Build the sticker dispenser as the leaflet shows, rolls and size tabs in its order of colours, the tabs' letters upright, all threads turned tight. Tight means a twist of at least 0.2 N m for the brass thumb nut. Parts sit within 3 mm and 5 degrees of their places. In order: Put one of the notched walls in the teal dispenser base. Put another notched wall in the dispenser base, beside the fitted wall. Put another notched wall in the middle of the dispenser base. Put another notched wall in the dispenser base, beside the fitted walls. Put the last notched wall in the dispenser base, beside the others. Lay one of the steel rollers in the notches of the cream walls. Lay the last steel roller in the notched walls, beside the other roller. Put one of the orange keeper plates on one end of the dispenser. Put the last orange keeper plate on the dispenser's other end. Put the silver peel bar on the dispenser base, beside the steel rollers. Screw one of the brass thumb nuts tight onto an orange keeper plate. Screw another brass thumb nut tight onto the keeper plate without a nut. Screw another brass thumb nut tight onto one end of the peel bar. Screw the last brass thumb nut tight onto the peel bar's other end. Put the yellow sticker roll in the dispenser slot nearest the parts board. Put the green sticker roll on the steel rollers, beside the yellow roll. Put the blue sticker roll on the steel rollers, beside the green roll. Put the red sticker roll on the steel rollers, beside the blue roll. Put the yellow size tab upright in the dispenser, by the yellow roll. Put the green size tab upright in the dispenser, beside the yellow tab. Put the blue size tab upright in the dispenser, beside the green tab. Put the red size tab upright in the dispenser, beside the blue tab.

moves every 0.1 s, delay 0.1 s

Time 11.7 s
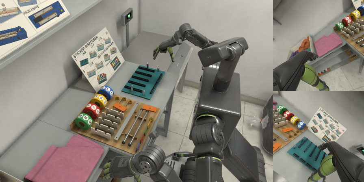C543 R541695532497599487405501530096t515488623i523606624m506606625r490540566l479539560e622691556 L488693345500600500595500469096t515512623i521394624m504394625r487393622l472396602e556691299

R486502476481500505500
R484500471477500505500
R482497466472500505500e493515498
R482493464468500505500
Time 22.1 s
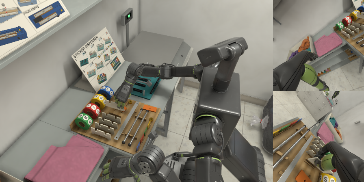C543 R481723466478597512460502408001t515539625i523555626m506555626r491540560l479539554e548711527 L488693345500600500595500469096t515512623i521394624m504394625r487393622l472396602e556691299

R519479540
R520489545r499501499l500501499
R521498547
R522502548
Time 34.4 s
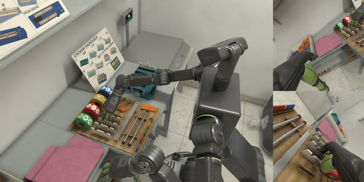C543 R464742456478597512460502408015t515532625i524562625m507562625r490540566l478539560e541715513 L488693345500600500595500469096t515512623i521394624m504394625r487393622l472396602e556691299

hold
Rt500506500i500495500m500494500
Rt500506500i500493500m500494500
Rt500506500i500493500m500494500
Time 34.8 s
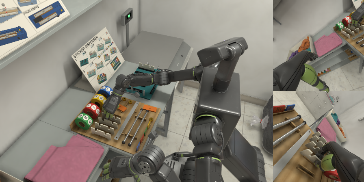C543 R464742456478597512460502408003t515538625i524556626m507556626r490540566l478539560e542715513 L488693345500600500595500469096t515512623i521394624m504394625r487393622l472396602e556691299

Rt500501499i500494499m500499499
Rt501508497i499498498m499498498r500500499l500500499
Rt501510496i499498498m499497498r500500497l501500497
R501497501t501510497
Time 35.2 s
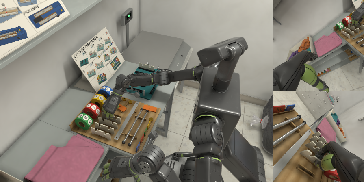C543 R464742456478597512460502408001t515539625i524555626m506555625r490540565l479539558e542715513 L488693345500600500595500469096t515512623i521394624m504394625r487393622l472396602e556691299

R502487501t501508498r500500497
R502475502r500500497l500500498
R506465511
R512463523
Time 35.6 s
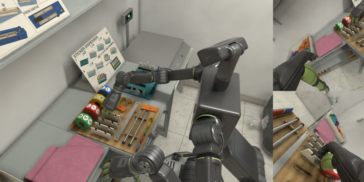C543 R465733458478597512460502408001t515539625i524556626m506556626r490540561l479539556e540711515 L488693345500600500595500469096t515512623i521394624m504394625r487393622l472396602e556691299

R518473536r500501498l500501498
R521486545
R523494550
R523496550
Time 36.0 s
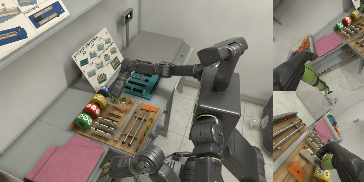C543 R474725477478597512460502408001t515539625i524556626m506556626r490541559l479540554e548710528 L488693345500600500595500469096t515512623i521394624m504394625r487393622l472396602e556691299

R522496549
R522496548
R523496549
R523496548
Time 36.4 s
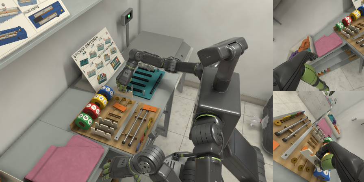C543 R484723498479597511460502408001t515539625i524556626m506556626r490541559l479540554e562710540 L488693345500600500595500469096t515512623i521394624m504394625r487393622l472396602e556691299

R522496548
R522496549
R522496550
R522496549e530489517
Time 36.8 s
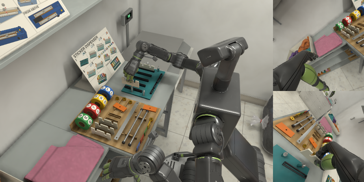C543 R493722519479597511460502408001t515539625i524556626m506556626r490541559l479540554e575707548 L488693345500600500595500469096t515512623i521394624m504394625r487393622l472396602e556691299

R522496549
R522496549
R522497548
R522497548
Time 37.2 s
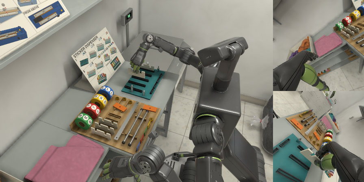C543 R503720541479597510460501408001t515539625i524556626m506556626r490541559l479540554e587702554 L488693345500600500595500469096t515512623i521394624m504394625r487393622l472396602e556691299

R522499549
R520504547
R516519538501501500500
R512531528
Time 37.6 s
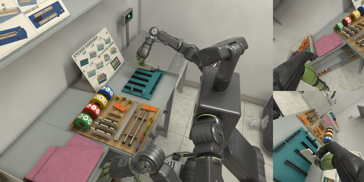C543 R512724561479597510460501408001t515539625i524556626m506556626r490541559l479540554e594700556 L488693345500600500595500469096t515512623i521394624m504394625r487393622l472396602e556691299

R507531516
R503524506
R500513501
hold
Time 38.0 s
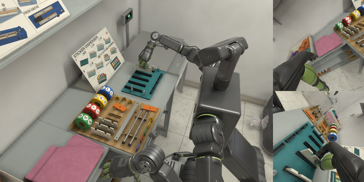C543 R514735565479597510460501408001t515539625i524556626m506556626r490541559l479540554e596703555 L488693345500600500595500469096t515512623i521394624m504394625r487393622l472396602e556691299

R500499499
hold
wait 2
R500499499
hold
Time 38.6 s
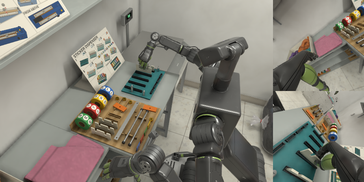C543 R514735565479597511460502408001t515539625i524556626m506556626r490541559l479540554e596703555 L488693345500600500595500469096t515512623i521394624m504394625r487393622l472396602e556691299

hold
hold
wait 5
R498500501497499497500
R497500502494499495500
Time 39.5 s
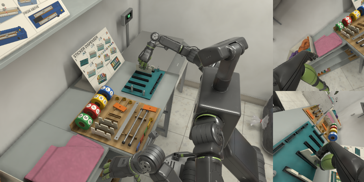C543 R514735565481598509460501408001t515539625i524556626m506556626r490541559l479540554e594703555 L488693345500600500595500469096t515512623i521394624m504394625r487393622l472396602e556691299

R497502501495499496500
R498504501
R499505500
R500505500
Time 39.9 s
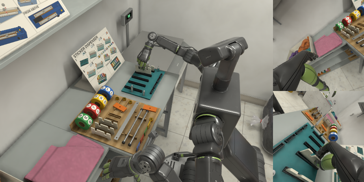C543 R513737565485599504461498408001t515539625i524556626m506556626r490541559l479540554e591703554 L488693345500600500595500469096t515512623i521394624m504394625r487393622l472396602e556691299

R500505500
R500505500501500502500t500507498i499496499m500496498r500501500
R502507499502500505500
R505506499503500507500
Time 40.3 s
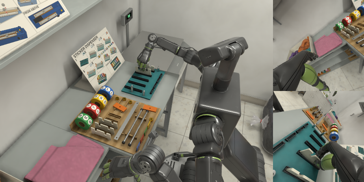C543 R513740565481598506461498408001t515539625i524555626m506555626r490542559l479540554e593705554 L488693345500600500595500469096t515512623i521394624m504394625r487393622l472396602e556691299

R504504499502500506500
R502503499501500503500
hold
hold
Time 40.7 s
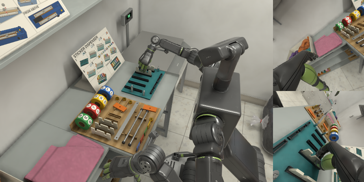C543 R514741565476597508461498408001t514539625i524555626m506555626r490542559l479540554e598705554 L488693345500600500595500469096t515512623i521394624m504394625r487393622l472396602e556691299

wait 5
Rt500506498i499497499m500497499
Rt500502499i500499499m500499499
Rt500499500i500501500m500501500
Rt500497500i500503500m500503500
Rt500495500i500505500m500505500
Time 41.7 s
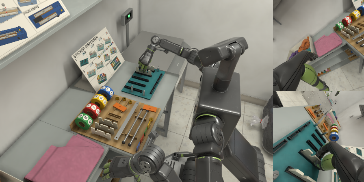C543 R514741565476597508461498408005t514537625i524557626m507557626r490542559l479540554e598705554 L488693345500600500595500469096t515512623i521394624m504394625r487393622l472396602e556691299

Rt500493500i500506500m500507500r500500502l500500502
Rt501495500i500504500m500503500r500498503l500499504
Rt501498500r500498504
R500498500i500501500m500501500r500498503l501499503
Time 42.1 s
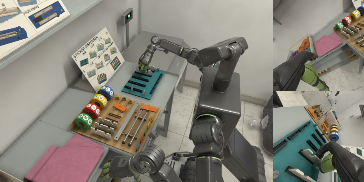C543 R514741565476597508461498408015t515531625i524562626m507562625r490540562l478540557e598705554 L488693345500600500595500469096t515512623i521394624m504394625r487393622l472396602e556691299

R500488500m500501500r500500502l500500502
R499475498r500500502
R496465489l500500501e497488504
R491461478r500500502
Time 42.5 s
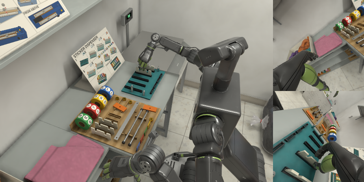C543 R513732563476597508461498408016t515532625i524562626m507563626r491540565l478539559e597702555 L488693345500600500595500469096t515512623i521394624m504394625r487393622l472396602e556691299

R485471465
R481486454
R478496450
R478500450500500500500
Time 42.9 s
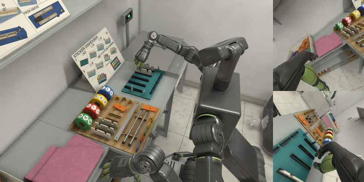C543 R505724544476597509461499408016t515532625i524562626m507563626r491540566l479539559e590703554 L488693345500600500595500469096t515512623i521394624m504394625r487393622l472396602e556691299

R478502450
R478502449500500500500
R478501450
R478501451500500500500
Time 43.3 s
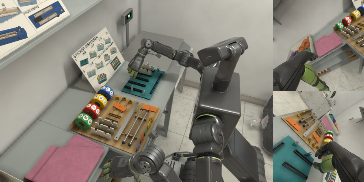C543 R495725522476597510461500408016t515532625i524562626m507563626r491540566l479539559e579708549 L488693345500600500595500469096t515512623i521394624m504394625r487393622l472396602e556691299

R478501450
R478501450500500500500
R479501451
R479502450500500499500
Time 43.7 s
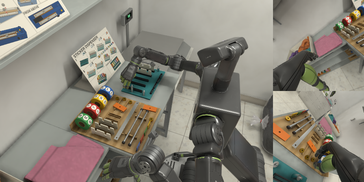C543 R484726500477597510461501408016t515532625i524562626m507563626r491540566l479539559e564711541 L488693345500600500595500469096t515512623i521394624m504394625r487393622l472396602e556691299

R478502450
R478501451
R479501451
R479501451
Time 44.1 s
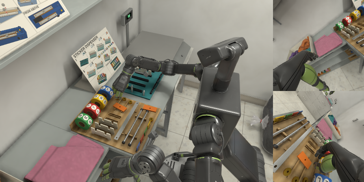C543 R474727477478597511461502408016t515532625i524562626m507563626r491540566l479539559e550711528 L488693345500600500595500469096t515512623i521394624m504394625r487393622l472396602e556691299

R479501451500500500500
R479501451
R479505452500500500500
R481510456
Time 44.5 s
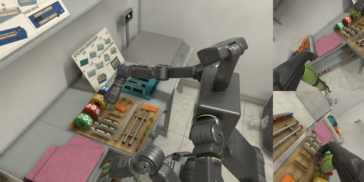C543 R464729455479597512461502408016t515532625i524562626m507563626r491540566l479539559e537709512 L488693345500600500595500469096t515512623i521394624m504394625r487393622l472396602e556691299

R488515471
R495518488
R499513498
R501505501
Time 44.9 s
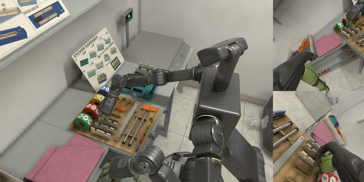C543 R460736447478597512461502408016t515532625i524563626m507563626r491540566l479539559e535710505 L488693345500600500595500469096t515512623i521394624m504394625r487393622l472396602e556691299

hold
hold
hold
hold
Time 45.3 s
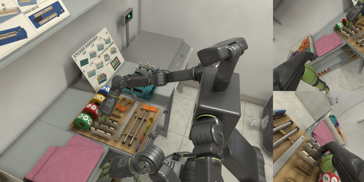C543 R460736447478597512461502408016t515532625i524563626m507563626r491540566l479539559e536711505 L488693345500600500595500469096t515512623i521394624m504394625r487393622l472396602e556691299

hold
R502498502
hold
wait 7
R501506500500501500500
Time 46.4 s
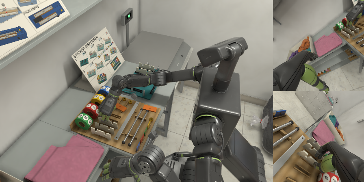C543 R460736447478597512461502408016t515532625i524563626m507563626r491540566l479539559e536711506 L488693345500600500595500469096t515512623i521394624m504394625r487393622l472396602e556691299

R501512500
R502513501
R501510501
R501506501
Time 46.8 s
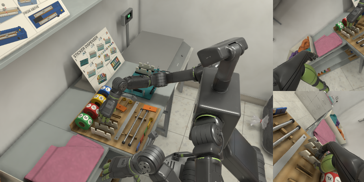C543 R461741447478597512460502408016t515532625i524563626m507563626r491540566l479539559e537713506 L488693345500600500595500469096t515512623i521394624m504394625r487393622l472396602e556691299

hold
hold
Rt500507500i500494500m500494500
hold
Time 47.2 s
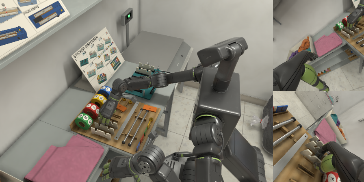C543 R461742447478597512460502408016t515532625i524562626m507562626r491540566l479539559e537714506 L488693345500600500595500469096t515512623i521394624m504394625r487393622l472396602e556691299

Rt500507500i500493500m500494500
Rt500507499i500493499m500494499
R501497500t500504499i500493499m500494499
R501488501t500505498i499498499m500498499
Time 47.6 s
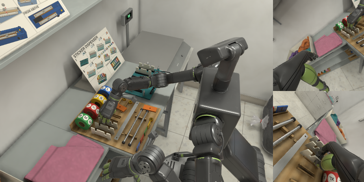C543 R461742447478597512460502408002t515538625i525555626m507555626r491540566l479539559e537714506 L488693345500600500595500469096t515512623i521394624m504394625r487393622l472396602e556691299

R502476502t501510497i498497499m499498499r500501498l500500499
R506466511r500500497l501500497
R511463521
R516472534t501507498i499495498m500497498r500500497
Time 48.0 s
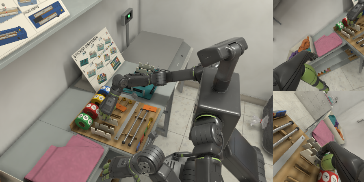C543 R463729452478597512460502408001t515540625i524556626m506556626r491540564l479539557e536709510 L488693345500600500595500469096t515512623i521394624m504394625r487393622l472396602e556691299

R520486543r500500497l500500498
R522493548
R522495547i499496499r499501498l500501498e523500535
R522496547
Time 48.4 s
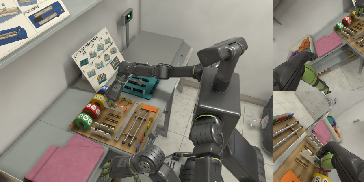C543 R470725469478597512460502408001t515539625i524555626m507556625r491540561l479539555e545709525 L488693345500600500595500469096t515512623i521394624m504394625r487393622l472396602e556691299

R522496547
R522496548r500501499
R522496548
R522496548
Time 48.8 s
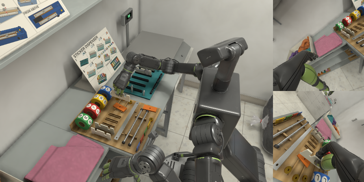C543 R481723492479597511460502408001t515539625i524555626m507556625r490541560l479540554e558709538 L488693345500600500595500469096t515512623i521394624m504394625r487393622l472396602e556691299

R522496547
R522496547
R521496547
R521496548
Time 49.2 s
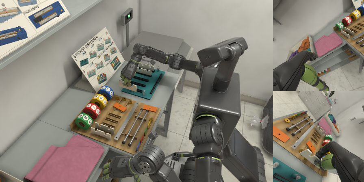C543 R491721513479597511460501408001t515539625i524555626m507556625r490541560l479540554e571707547 L488693345500600500595500469096t515512623i521394624m504394625r487393622l472396602e556691299

R521496548
R522496547
R521496547
R521500547
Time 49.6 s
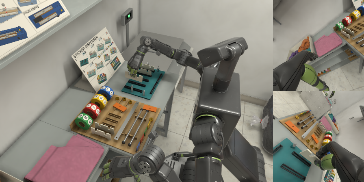C543 R499720531479597510460501408001t515539625i524555626m507556625r490541560l479540554e583704553 L488693345500600500595500469096t515512623i521394624m504394625r487393622l472396602e556691299

R520506545
R516520537
R511531526
R506531514
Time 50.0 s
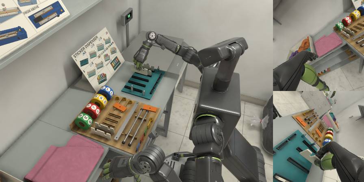C543 R508728550479597510460501408001t515539625i524555626m507556625r490541560l479540554e592704555 L488693345500600500595500469096t515512623i521394624m504394625r487393622l472396602e556691299

R502522505
R500512500
hold
hold
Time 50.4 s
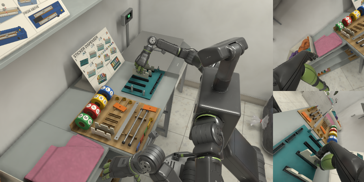C543 R508735551480597510460501408001t515539625i524555626m507556625r490541560l479540554e593706554 L488693345500600500595500469096t515512623i521394624m504394625r487393622l472396602e556691299

hold
hold
hold
R500499499
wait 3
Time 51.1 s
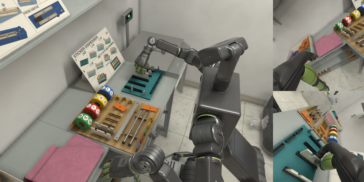C543 R508735551480597510460501408001t515539625i524555626m507556625r490541560l479540554e593706554 L488693345500600500595500469096t515512623i521394624m504394625r487393622l472396602e556691299

hold
Rt500507498
hold
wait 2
R499500501497501497500
